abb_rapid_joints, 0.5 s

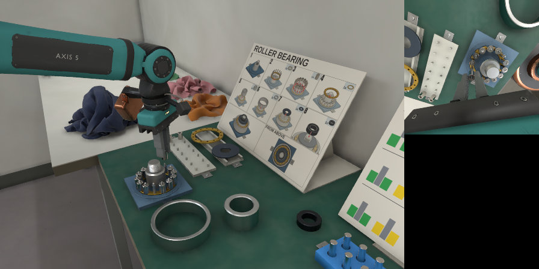R joints 13 6 102 0 73 -116, 688 -143 82, 0 0 -100, -98 -22 0, 15. Camera 194 -679 486, 69 57 -45, 61 -79 -6
MoveAbsJ [12.9,5.6,101.6,0.1,72.7,-115.6], vmax, fine, tool0;
g_MoveTo 14.8;

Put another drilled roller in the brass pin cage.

MoveAbsJ [12.9,5.7,102.3,0.1,71.9,-115.6], vmax, fine, tool0;
g_MoveTo 8.8;
